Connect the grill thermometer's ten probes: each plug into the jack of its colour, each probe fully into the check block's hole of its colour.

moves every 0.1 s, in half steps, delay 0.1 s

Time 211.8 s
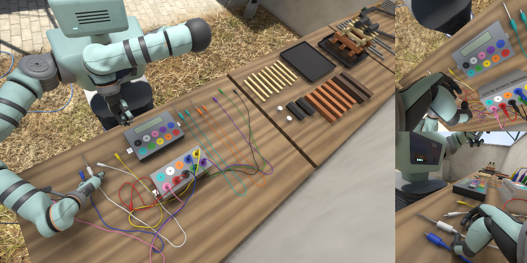C562 R424686291466582546581500559011t514523591i514556591m506536562e363634296 L463635323562540432546412490010t514477591i515444592m505464562e510585378

R487504521
R491502516
R493504512
R496504508
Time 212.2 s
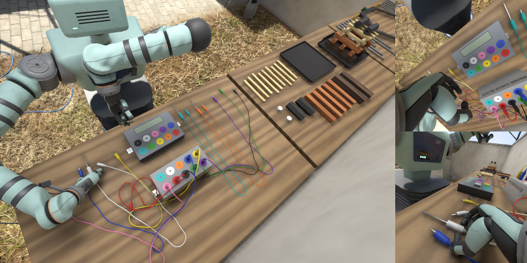C562 R421689295466582545581501559011t514523590i514556591m506536562e358635297 L463635323562540432546412490010t514477591i515444592m505464562e510585378

hold
hold
Rm499501502
R501500504494500495500
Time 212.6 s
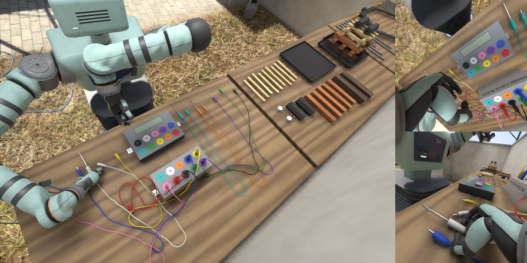C562 R420689296466582545581501559011t514523590i515556591m506536561e358635297 L463635323562540432546412490010t514477591i515444592m505464562e510585378

R501500504485500488500
R499500503483500490500
R499500503491500494500i499500501m500500501
hold
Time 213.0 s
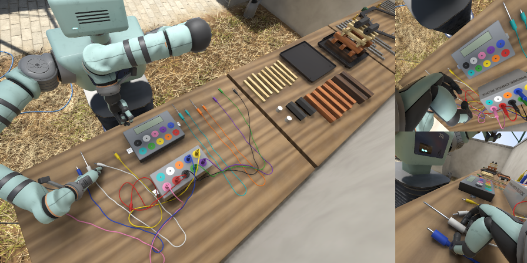C562 R420689296471588538581501559011t515523590i515556591m505537562e355634298 L463635323562540432546412490010t514477591i515444592m505464562e510585378

L501498502
Rt499501500
hold
hold
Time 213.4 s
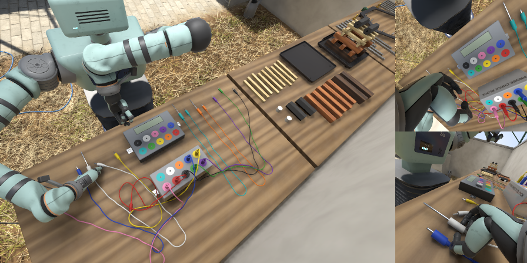C562 R421689296472589537581501559011t515523590i514555591m505537563e354633298 L463635323562540432546412490010t514477591i515444592m505464562e510585378

hold
hold
Rm501499500
Ri499501501
Rt499500501
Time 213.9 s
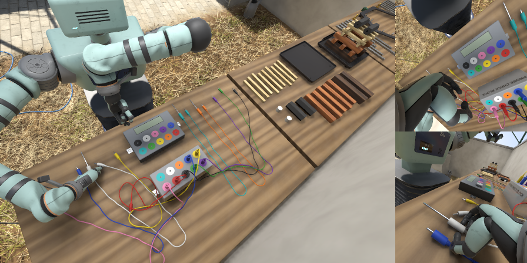C562 R421689296472589537581501559010t514523590i514555591m505537563e354633298 L463635323562540432546412490010t514477591i515444592m505464562e510585378

hold
hold
Rm500501500
hold
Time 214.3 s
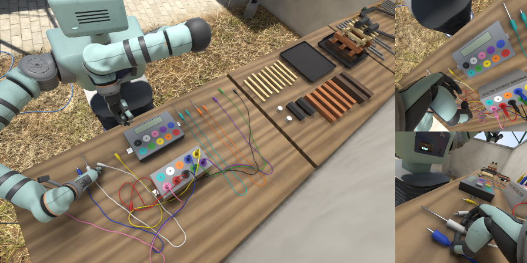C562 R420689296472589537581501559010t514524591i514555592m506536563e354633298 L463635323562540432546412490010t514477591i515444592m505464562e510585378

Rm499501500
hold
hold
hold
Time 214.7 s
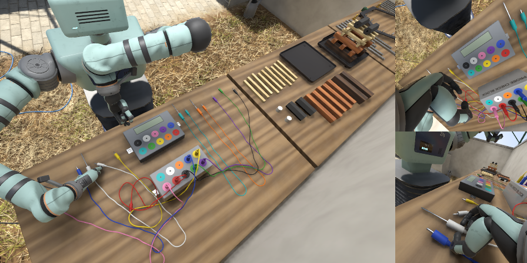C562 R420689296472589537581501559010t514524591i514555592m505537562e354633298 L463635323562540432546412490010t514477591i515444592m505464562e510585378

Rt499499500
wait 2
Ri499502501
Rm500500501
hold
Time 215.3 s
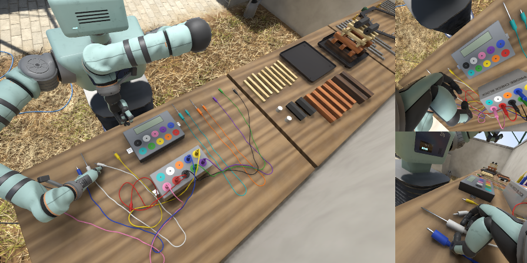C562 R420689296472589537581501559010t514523590i514555591m505537562e354633298 L463635323562540432546412490010t514477591i515444592m505464562e510585378

hold
hold
Rt500499500
hold
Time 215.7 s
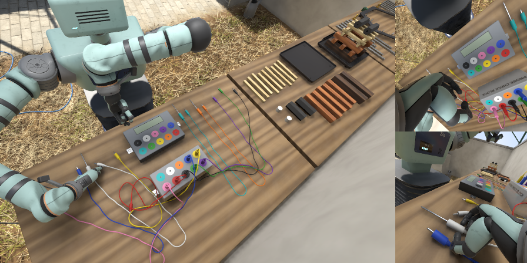C562 R420689296472589537581501559010t514523590i514555591m505537563e354633298 L463635323562540432546412490010t514477591i515444592m505464562e510585378

hold
hold
Rt500501501i500500501
Rt500504500i500495500
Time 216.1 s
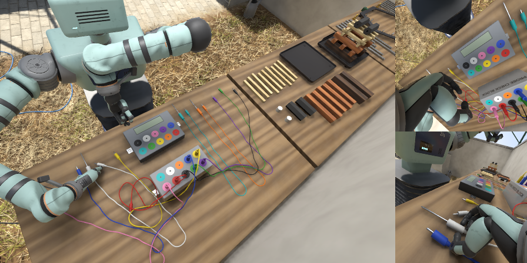C562 R420689296472589537581501559011t514523590i514555591m505537563e354633298 L463635323562540432546412490010t514477591i515444592m505464562e510585378

hold
Rt500504500i501495500
Ri501495500
Ri501495500
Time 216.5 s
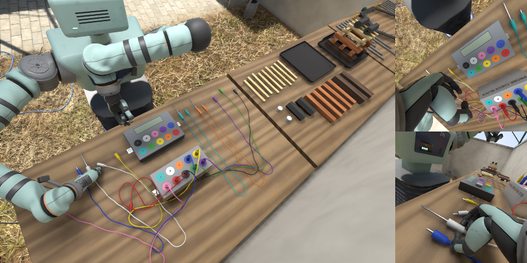C562 R421689296472589537581501559006t515526591i515551592m505537563e354633298 L463635323562540432546412490010t514477591i515444592m505464562e510585378

Rt500499499i500499499
Rt500507496i501492495m500500498
Rt501515492i502486491m500500497
Rt502518491i504484490
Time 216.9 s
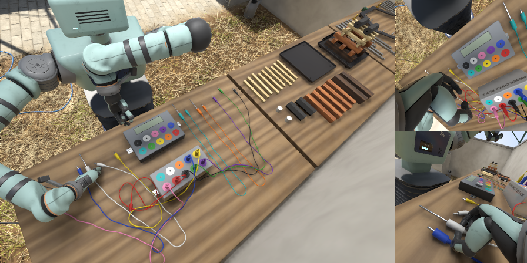C562 R421690296472589537581501559004t515527589i515548590m505537562e354634298 L463635323562540432546412490010t514477591i515444592m505464562e510585378

R499496503i503485491m500500497
R502474503
R507444500499498498500t501514494i502487493m500500497
R517412496492496491500t501509496i502491496
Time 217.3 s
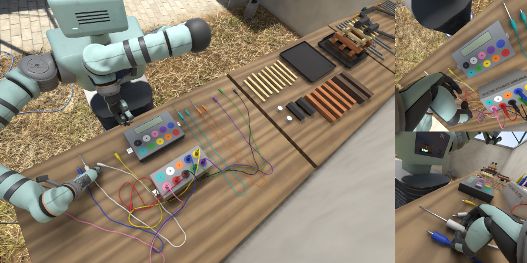C562 R421686295472589537580501559002t515528589i516548591m505537559e354633298 L463635323562540432546412490010t514477591i515444592m505464562e510585378

R524390493486494483500t501507497i501493497m500500497
R535382491481492476500t501508497i500492496
R544382490479492473500m500500498
R552386491478490471500t501510495i501490494m500500498
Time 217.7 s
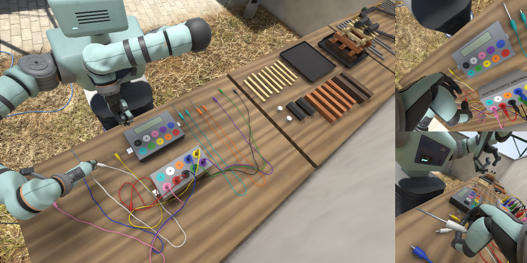C562 R427663293484596525577497564003t514527590i516548592m505537556e354624299 L463635323562540432546412490010t514477591i515444592m505464562e510585378

R559390491476490468500t501512494i502488493m500500498
R565394492473490467500t502514493i503487492m500501498
R568396493472488466500t502515492i503485490e543464500
R573400494471488464500t503517491i504484489e549466501
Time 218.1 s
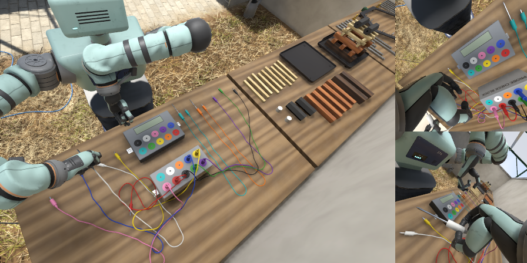C562 R442639289506600505570492571002t514528590i515548591m505537553e360616299 L463635323562540432546412490010t514477591i515444592m505464562e510585378

R579404495470488463500e554474502
R584410496471488461500e560478500
R590416497471488461500t502517491e567476503
R595422498471488464500e572482507
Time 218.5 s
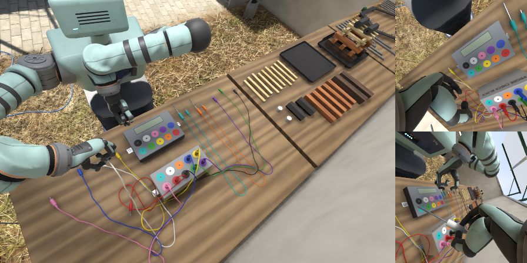C562 R460618287534593486560490579002t514528590i515548591m505538553e372609300 L463635323562540432546412490010t514477591i515444592m505464562e510585378

R600430502471488464500e581486508
R610452505471490464500e579498509
R615478509473490463500e576512509
R601524516475490466500
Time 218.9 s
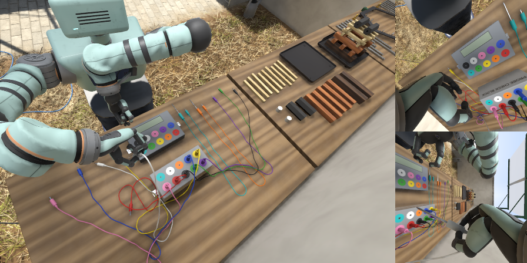C562 R484605286559576472550494586002t514528590i515548591m505538553e388605302 L463635323562540432546412490010t514477591i515444592m505464562e510585378

R577570525476490468500
R545602527477492470500
R516614528479492473500
R498602526485494481500
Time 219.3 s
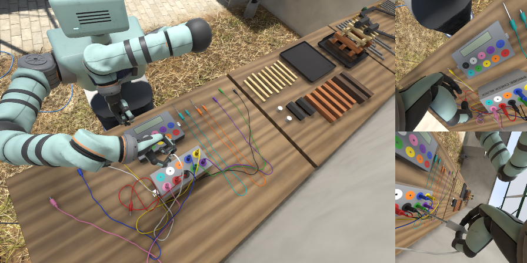C562 R500621291576554464543499590002t514528590i515548591m505538553e392617299 L463635323562540432546412490010t514477591i515444592m505464562e510585378

R492578520493496490500t502516492i503485490
R494552516t502514493i503486491
R498534511499498498500t501510495i502490494m500500499
R499522506t501507497i501492496
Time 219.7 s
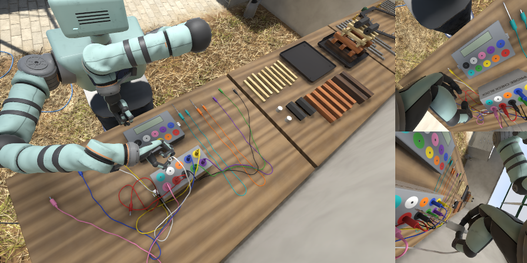C562 R499636294581547464541501591002t513528590i516548591m505538553e386630296 L463635323562540432546412490010t514477591i515444592m505464562e510585378

R499514503
R498508501
R499504503
hold
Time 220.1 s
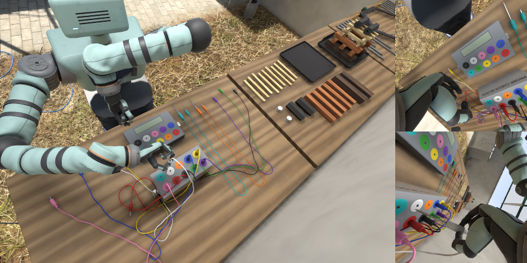C562 R499639294581546464540501591003t513527590i515548592m505538552e385633295 L463635323562540432546412490010t514477591i515444592m505464562e510585378

hold
R499498503
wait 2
R502496506503500498500
R506496508505500494500
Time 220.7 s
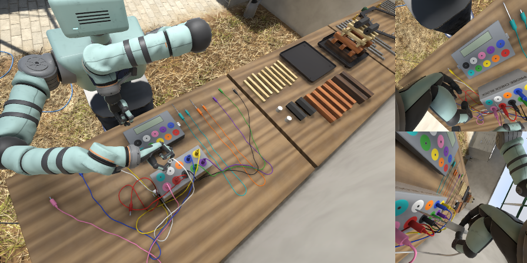C562 R499640294581546464540500591003t513527590i515548592m505538552e385633295 L463635323562540432546412490010t514477591i515444592m505464562e510585378

R503502505511500488500
R500506500516500484500
R499502498511500488500
R497498499
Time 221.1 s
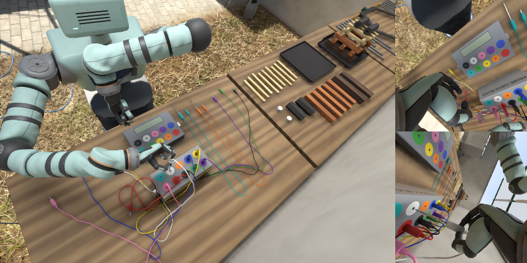C562 R500641295585542468540488591003t513527590i515548592m505538552e385639295 L463635323562540432546412490010t514477591i515444592m505464562e510585378

hold
hold
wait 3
R501498504
R502500506
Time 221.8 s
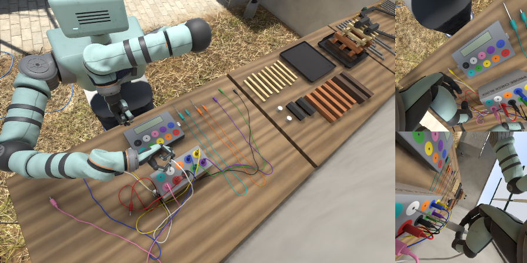C562 R499641294585541468540488591003t513527590i515548592m505538552e384641295 L463635323562540432546412490010t514477591i515444592m505464562e510585378

R501504504
R499506503
R499506503
R501506504
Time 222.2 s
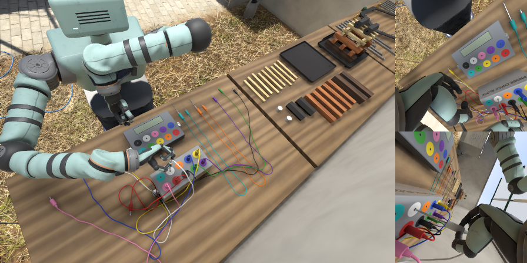C562 R500642295585541468540488591003t513527590i515548592m505538552e384642295 L463635323562540432546412490010t514477591i515444592m505464562e510585378

R499504506
hold
R499498503
hold
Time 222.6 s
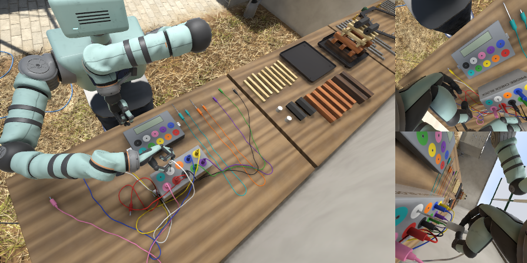C562 R500644295585541468540488591003t513527590i515548592m505538552e384643295 L463635323562540432546412490010t514477591i515444592m505464562e510585378

hold
R498502501495500503500t501510495i502490493m500500501
R497512499487500506500t501511495i502489493
R497518499485500506500
R498518501489500505500t501514493i500488493
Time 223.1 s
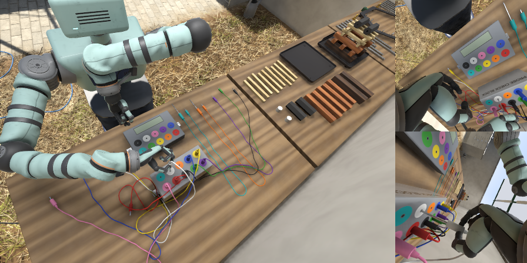C562 R499645294584542467540492591003t513527590i517547591m505538553e384642295 L463635323562540432546412490010t514477591i515444592m505464562e510585378

R498516501t501517491i500486491
R498512501t501519489i500484489
R500508500499500498500t502520487i502482486
R499506503t503522486i504480484
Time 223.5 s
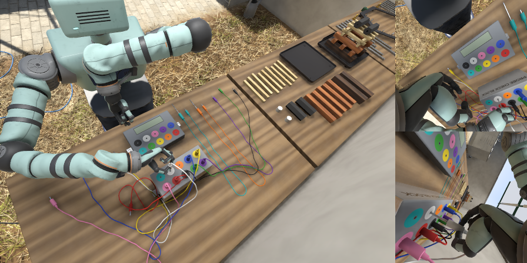C562 R499649294584542465540497592002t514528590i516548591m505538553e383642295 L463635323562540432546412490010t514477591i515444592m505464562e510585378

R499508503t504522485i505479483
R498510501
R498514501
R499522503502500499500
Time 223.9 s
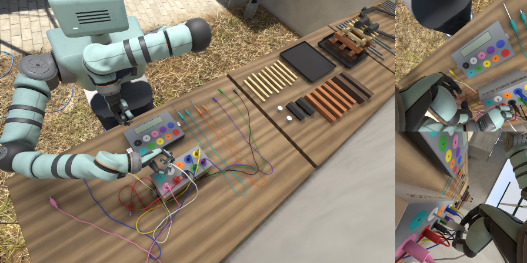C562 R499651294584541465540497592002t513529589i516548591m505538553e383644296 L463635323562540432546412490010t514477591i515444592m505464562e510585378

R499532503
R501536502
R501534502
R499526503
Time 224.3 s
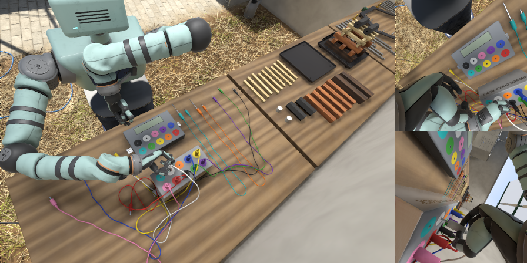C562 R500657294584541465540496592002t513529589i515548591m505538553e383647296 L463635323562540432546412490010t514477591i515444592m505464562e510585378

R499520503
R499518503500500500500
R499516503
R501518502
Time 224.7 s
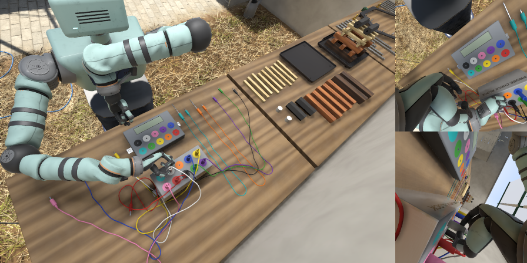C562 R500660294584540465540496592002t512529589i515548591m505538553e383650296 L463635323562540432546412490010t514477591i515444592m505464562e510585378

R501518502
hold
hold
R501514502500500500500
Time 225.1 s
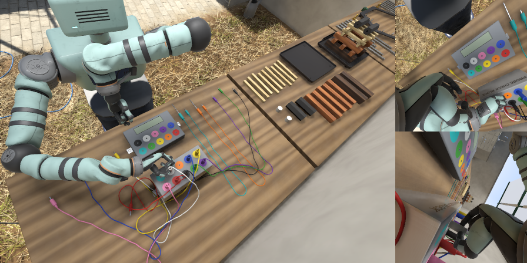C562 R500661294584540465540496592002t511529589i515548591m505538553e383651296 L462635324562540432546412490010t514477591i515444592m505464562e510585378

hold
R501510502502500499500t504512494i503488493 L502498499
R501502502503500498500t501500500i500499500 L502498496
R501498502502500496500t500499500i500501500 L502498496
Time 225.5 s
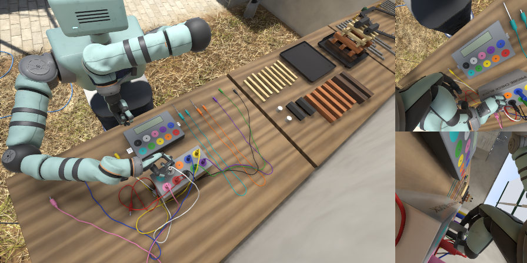C562 R499661294585540465540494591002t510529589i515548591m505538553e383651297 L463635323562540432546412490010t514477591i515444592m505464562e510586377

Rt500498500i500501500
Rt500498500i500501500 L513502508503496505500
Rt500497500i500501500 L533514521508488512500
Rt502495501i500505500m500499503 L556526532513478520500
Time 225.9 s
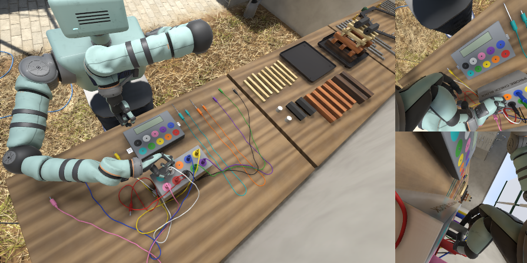C562 R500661294585539466540493591006t510526589i515551592m505538553e383652297 L465636324562543435549413490010t514477591i515444592m505464562e511586378

Rt503495501i499506499m500500505 L573538540522468529500
R495488506t503498501i499504500m500500505 L580542543526464535500
R482470512t503500501m500500505 L577540539527462537500
R476452536493500507500m500500504 L572538538529460536500
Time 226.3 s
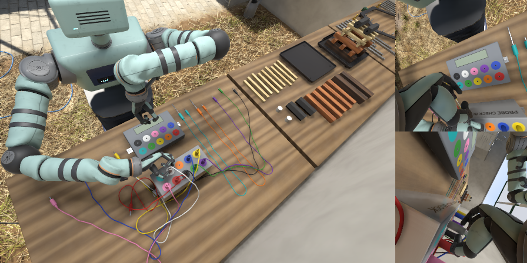C562 R499659295585539466540493591013t513522590i514556591m505537558e382652297 L481645332562567459570429491010t514477591i515444592m505464562e527595384

R481442568479500519500t501501500m500499504 L566536537529460536500
R489442587465500531500 L566534537527460537500
R496450590458500538500 L567534534527460537500
R500458585455502540500 L567536534527460537500
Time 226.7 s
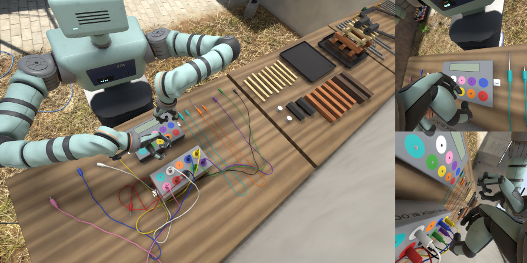C562 R495648309578545457539518590011t514523590i514556592m505536562e381631295 L496654341547588494588453502010t514477591i515444592m505464562e542607395

R502464578452502543500 L564536534527460537500
R501464577452502543500 L564536534528460534500
R501464579452502543500 L565538536528462534500
R501466584453502541500 L567540539527462537500
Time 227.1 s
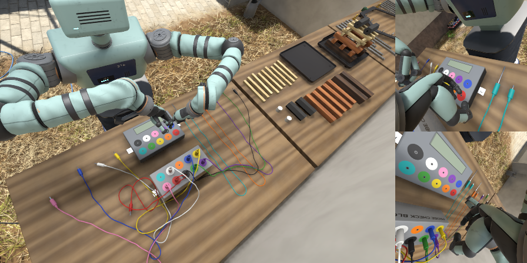C562 R495640326562548438528560575011t514523590i514556592m505536562e395604304 L510663350518595524594476523010t514477591i515444592m505464562e550617408

R501468591453502541500 L570542539527460537500
R501474587462502533500 L572546543526462535500
R501486572476502521500 L576550548525464534500e508526536
R499496544488500511500 L565548543521470527500
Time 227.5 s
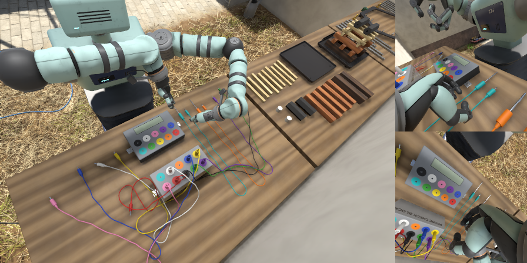C562 R496635344549541423509585551011t514523590i514556592m505536562e413584326 L525674360480588544588496548010t514477591i515444592m505464562e553625420

R497498517 L546540532513482515500
L523526520506492505500
L507508510
hold
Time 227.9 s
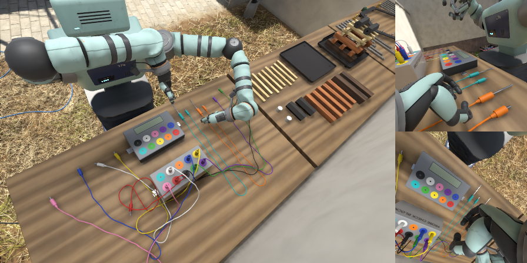C562 R496635348548540422506587548011t514523590i514556592m505536562e417582332 L534681366465581547581501559010t514477591i515444592m505464562e554628425

hold
hold
hold
hold
R496496498 L493496497
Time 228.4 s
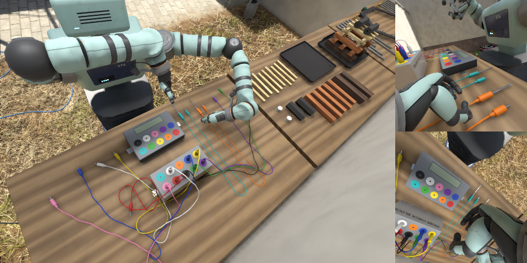C562 R496635348548540422506587548011t514523590i514556592m505536562e417582332 L534681366465581548581501558010t514477591i515444592m505464562e554628426

hold
hold
hold
L485514517498498497500
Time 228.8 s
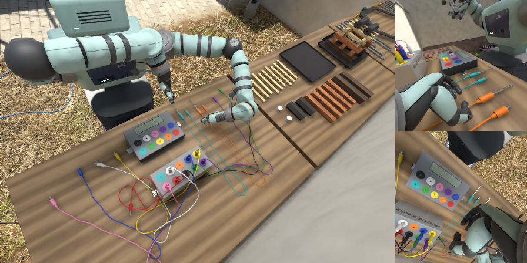C562 R496635348548540422506587548011t514523590i514556592m505536562e417582332 L534681365465581548581501558010t514477591i515444592m505464562e554628425

L474530532497498495500
L470528537
L472522534499500498500
L481514525
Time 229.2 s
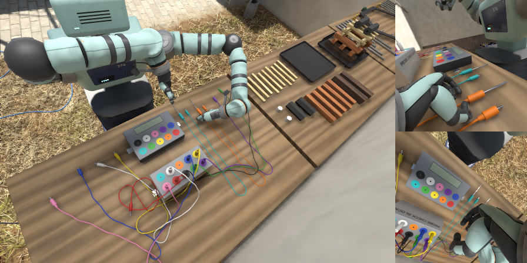C562 R496635348548540422506587548011t514523590i514556592m505536562e417582332 L529687372467582546581500559010t514477591i515444592m505464562e554628431

L487508516
L491504508
hold
Lt500501500m500499501
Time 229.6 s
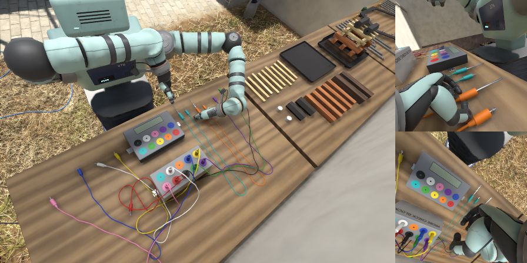C562 R496635348548540422506587548011t514523590i514556592m505536562e417582332 L527689375467583546581500559010t514476590i515444591m505464562e554628434

hold
hold
Li499500501
Lm499500500
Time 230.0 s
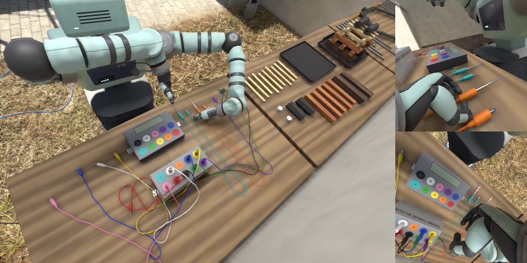C562 R496635348548540422506587548011t514523590i514556592m505536562e417582332 L527689375467583546581500559010t514477590i515445591m506463563e554628434

Lt500501501
hold
hold
Li500499501
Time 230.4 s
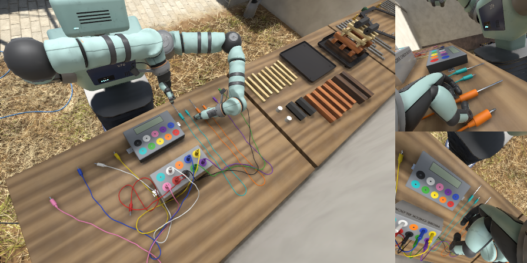C562 R496635348548540422506587548011t514523590i514556592m505536562e417582332 L527689375467583546581500559010t515477590i514445591m505463562e554628434

Li499499501
Lt500500501i500500501
Lt500495500i500505500m501500500
hold
